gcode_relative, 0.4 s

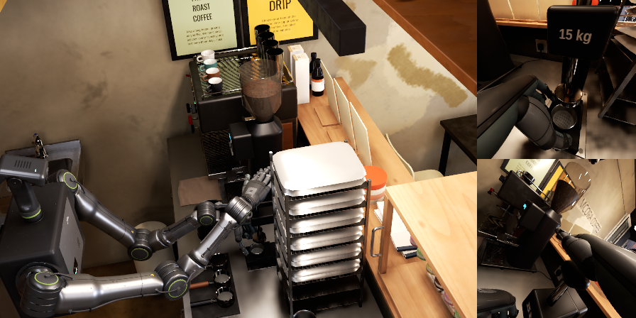R 818 189 283, 28 43 -86, 46 72 52, 33, tips 66 123 88, 32 167 120, 5 183 121, -21 172 116, -47 146 101. L 783 165 66, 32 -47 -82, -82 -57 0, 54, tips 18 -7 148, 18 -105 149, 7 -52 89, -12 -48 78, -25 -47 71. Camera 601 -1402 1652, 8 81 -59, 98 -16 -9

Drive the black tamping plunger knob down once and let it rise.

T1 G91 G1 X0.2 Y-0.2 Z-5.9 A0.0 B0.0 C0.0 S33.8
T2 G91 G1 X3.1 Y-4.6 Z-4.3 A0.0 B0.0 C0.0 S34.9
T2 M100 (thumb) 0.0 -11.6 0.0
T2 M100 (index) 0.0 11.9 0.0
